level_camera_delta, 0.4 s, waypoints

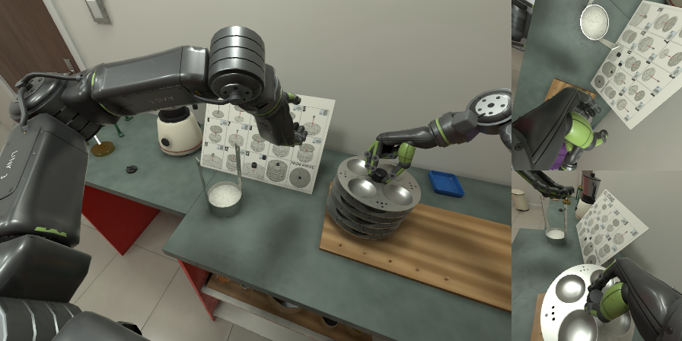R 292 359 377, -28 94 -21, -60 0 80, 20, tips 16 18 124, 23 50 126, 7 56 125, -10 43 56, -22 42 50. L 78 221 412, 64 17 75, 11 -98 13, 35, tips 15 -22 124, 21 -72 126, 4 -72 125, -12 -72 121, -27 -75 109. Base. Camera 543, 0 69 73, 100 0 0

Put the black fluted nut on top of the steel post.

R506503503500570501485t501524495i498491496m499490495r500500500l501499500 L501500500500500500501t500500500i500499500m500500500r500500500l500500500 B500501499
